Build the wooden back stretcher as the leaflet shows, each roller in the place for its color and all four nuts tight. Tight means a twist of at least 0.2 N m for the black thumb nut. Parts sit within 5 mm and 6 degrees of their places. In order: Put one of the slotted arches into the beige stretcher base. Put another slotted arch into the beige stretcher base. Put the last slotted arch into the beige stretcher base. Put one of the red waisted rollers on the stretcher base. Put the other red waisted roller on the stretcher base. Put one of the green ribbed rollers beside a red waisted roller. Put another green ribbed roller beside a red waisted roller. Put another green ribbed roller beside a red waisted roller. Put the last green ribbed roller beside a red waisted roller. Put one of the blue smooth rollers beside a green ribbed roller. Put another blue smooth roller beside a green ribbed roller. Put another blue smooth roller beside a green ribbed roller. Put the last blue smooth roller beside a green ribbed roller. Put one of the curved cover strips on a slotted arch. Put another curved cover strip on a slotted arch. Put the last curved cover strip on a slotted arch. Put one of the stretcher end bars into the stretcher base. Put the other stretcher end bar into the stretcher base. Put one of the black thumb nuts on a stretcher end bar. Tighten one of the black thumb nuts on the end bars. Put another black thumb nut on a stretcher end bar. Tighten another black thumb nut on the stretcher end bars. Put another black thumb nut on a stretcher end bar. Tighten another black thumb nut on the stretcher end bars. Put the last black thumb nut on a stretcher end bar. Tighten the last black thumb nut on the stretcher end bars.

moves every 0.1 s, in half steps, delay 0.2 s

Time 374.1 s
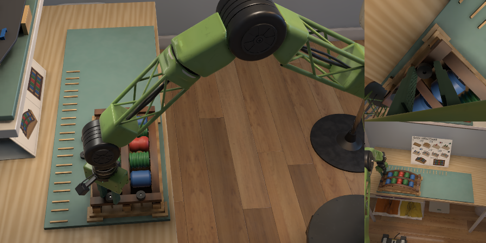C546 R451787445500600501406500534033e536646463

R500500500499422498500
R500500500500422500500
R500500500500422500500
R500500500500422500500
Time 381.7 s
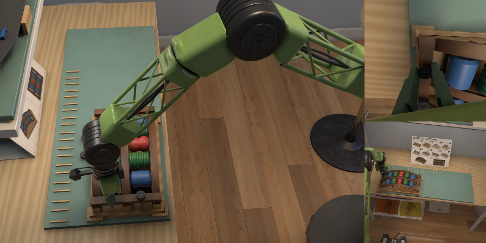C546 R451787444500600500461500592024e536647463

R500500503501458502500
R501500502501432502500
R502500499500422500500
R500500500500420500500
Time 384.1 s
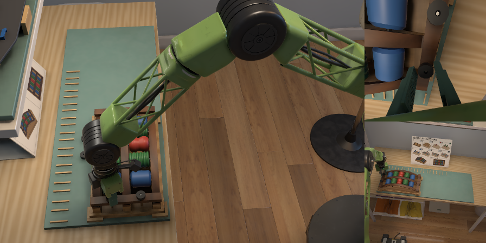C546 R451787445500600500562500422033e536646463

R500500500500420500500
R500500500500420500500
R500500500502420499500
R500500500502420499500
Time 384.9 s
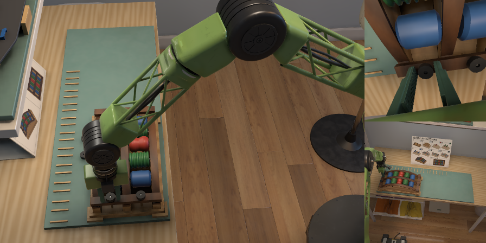C546 R451787445500600501595500532033e536647463

R500500500500498500500
R500500500
hold
hold
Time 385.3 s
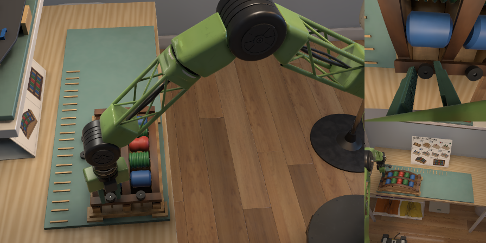C546 R451787445500600501592500539033e536647463

hold
R500500500500504500483
R500500500500512500500
R500500500500538500500
R500500500500562500500
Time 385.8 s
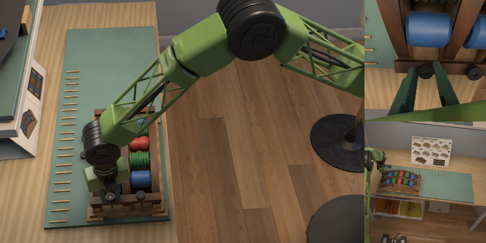C546 R451787445500600501593500536026e536647463

R500500500500574500500
R500500500500576500500
R499500498500576500500
R499500498500576500500
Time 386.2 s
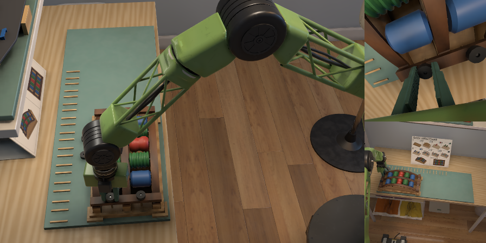C546 R451787445500600501599500490024e536647463

R497500500500576500500
R497500500501576502500
R497500500501576502500
R497500500501576502500
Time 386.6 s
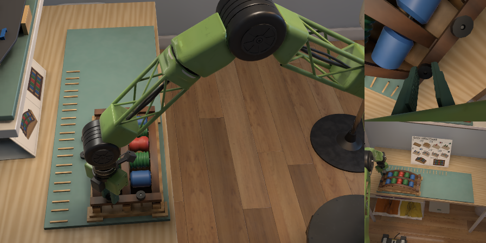C546 R452787445501600500577500436024e535647463

R497500500501576502500
R497500500501576502500
R496500501501576502500
R497500502501576502500
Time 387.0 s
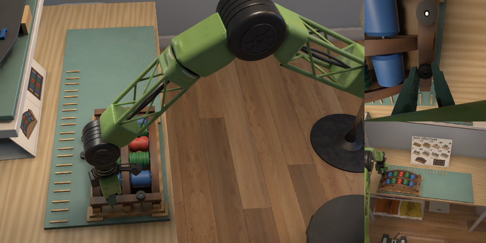C546 R452787445501600500529500404024e536647463

R497500502501574502500
R497500502501574502500
R497500502501576502500
R497500502501576502500
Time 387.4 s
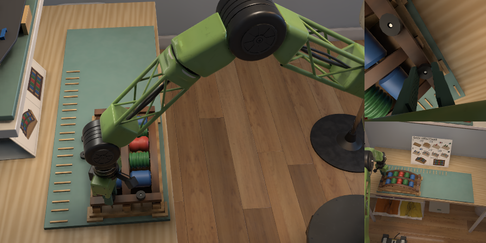C546 R452787444501600500465500406024e536647463

R497500502503576500500
R497500502503578500500
R497500502501578502500
R498500504501576502500
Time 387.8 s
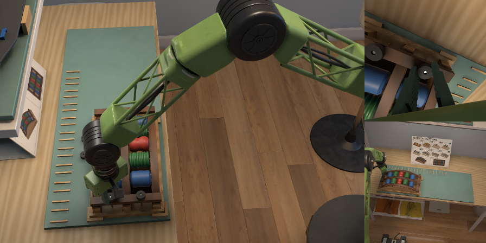C546 R452787444501600500419500442024e536647463

R498500504501576502500
R498500504501572502500
R498500504501546502500
hold
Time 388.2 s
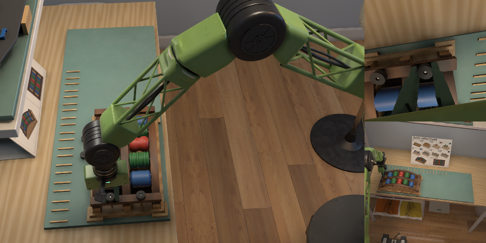C546 R451787444500600500400500494024e536647463

R500500503502506499500
hold
hold
R498500504500536500500
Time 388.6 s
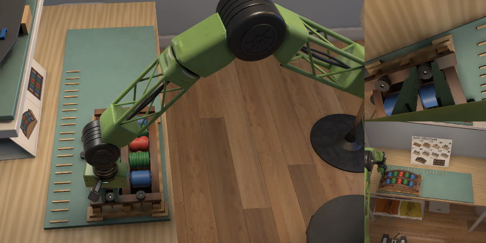C546 R451787444500600500400500501024e536647463

R498500504501570502500
R500500503501564502500
R500500503500534500500
R498500501
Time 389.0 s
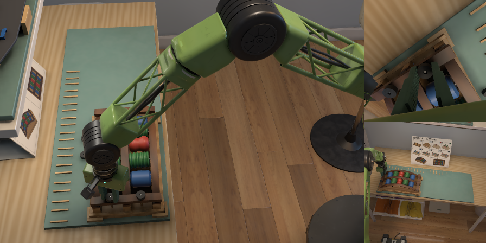C546 R451787445500600500406500535025e536647463

hold
hold
R500500500500500500500
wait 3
R500500500500500500513
hold
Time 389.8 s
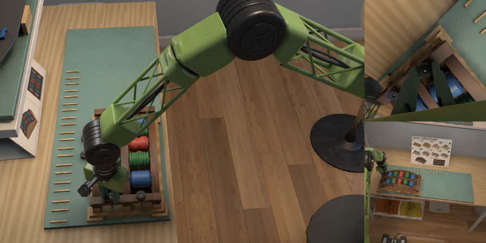C546 R452787445500600500408500539025e536647463

hold
hold
hold
hold
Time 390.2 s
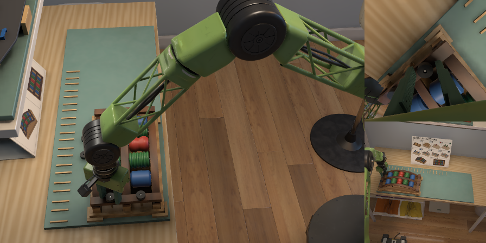C546 R452787445500600500408500539038e536647463

R500480500
R497458502500496500500
R486434518500470500500
R473424535500442500500
R464440552500432500500
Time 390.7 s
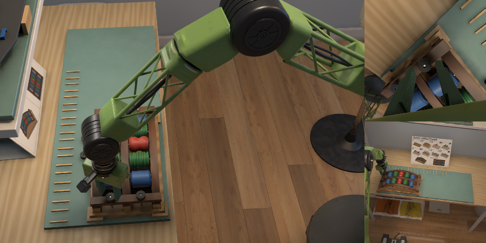C546 R450778446500600500405500530038e538642465

R455466560500432500500
R451488566500432500500
R454494566500430500500
R455500563500428500500
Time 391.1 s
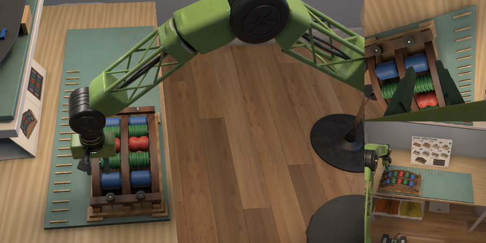C546 R442769457500600500401500484038e538641471

R455504563500428500500
R456506562500428500500
R456514562500428500500
R455518560500428500500
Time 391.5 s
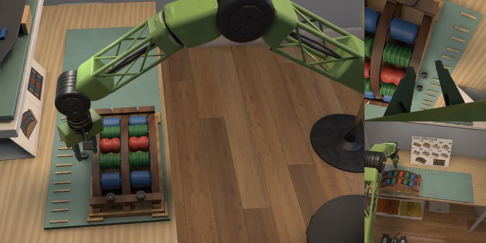C546 R432769471500600500424500435038e533647479

R456526562500428500500
R457536559500428500500
R462554556501428502500
R466570548501428502500
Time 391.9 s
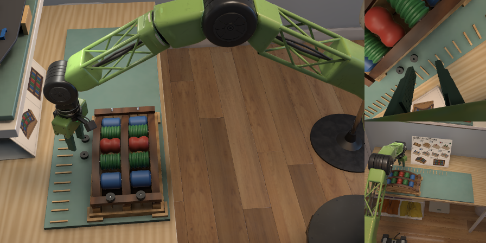C546 R423774485501600500471500404038e526657488

R478572531500438500500
R489566516500452500500
R496538505501474502500
R498512501500492500500
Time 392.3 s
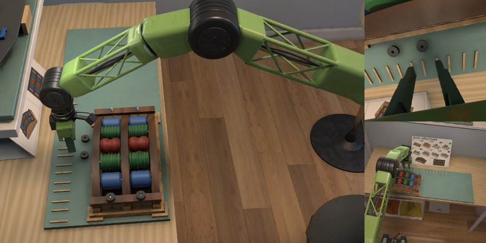C546 R416790494501600500524500403038e518673494

hold
hold
R526506501
R546514506
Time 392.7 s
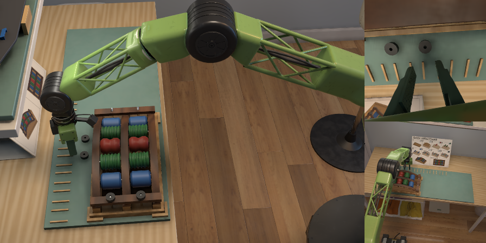C546 R416792494501600500528500404038e518674494

R539526506
R521542502500500500500
R510542500
R503528500
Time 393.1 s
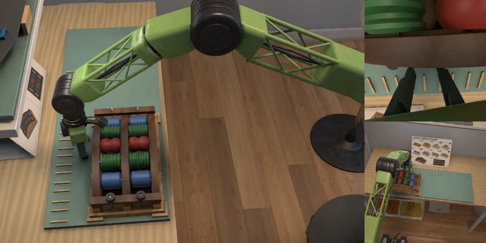C546 R423797495500600500528500404038e520669495

R500514500
R500506500
R500498500
hold
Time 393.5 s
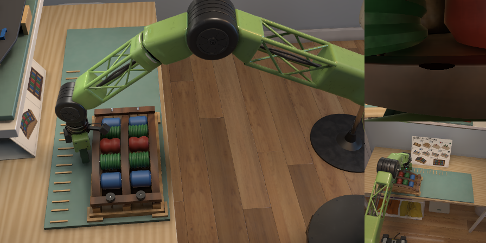C546 R424802495501600500528500404038e518672495

R500500500500500500477
hold
hold
hold
hold
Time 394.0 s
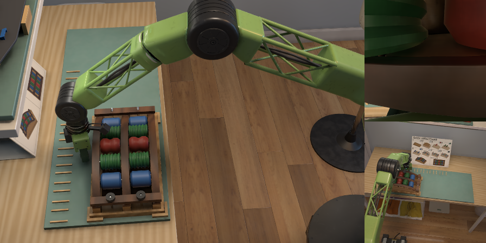C546 R424802495501600500528500404026e519672495

hold
hold
hold
R500456500
R500412500500494500500
